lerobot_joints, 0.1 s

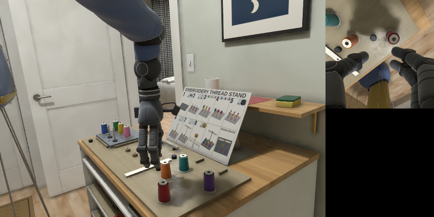R joints 103 71 -124 117 -69 -5 -99, 574 -497 137, -1 1 -100, -60 -80 0, 45, tips 0 -34 176, 15 33 178, -15 33 178. Torso joints 822. Camera 343 -1099 422, 40 89 -21, 90 -42 -8
{"j1.pos": 103.4, "j2.pos": 71.4, "j3.pos": -124.0, "j4.pos": 117.2, "j5.pos": -69.2, "j6.pos": -5.2, "j7.pos": -99.3, "grip.pos": 30, "thumb_x.pos": 0.0, "thumb_y.pos": -34.4, "thumb_z.pos": 176.1, "index_x.pos": 15.2, "index_y.pos": 33.3, "index_z.pos": 177.9, "middle_x.pos": -15.2, "middle_y.pos": 33.5, "middle_z.pos": 178.3, "t1.pos": 821.6}

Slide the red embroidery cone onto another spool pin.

{"j1.pos": 101.9, "j2.pos": 73.3, "j3.pos": -124.2, "j4.pos": 114.1, "j5.pos": -68.2, "j6.pos": -5.9, "j7.pos": -104.1, "grip.pos": 30, "thumb_x.pos": 0.0, "thumb_y.pos": -34.5, "thumb_z.pos": 176.1, "index_x.pos": 15.2, "index_y.pos": 33.4, "index_z.pos": 177.9, "middle_x.pos": -15.2, "middle_y.pos": 33.4, "middle_z.pos": 178.4, "t1.pos": 821.3}
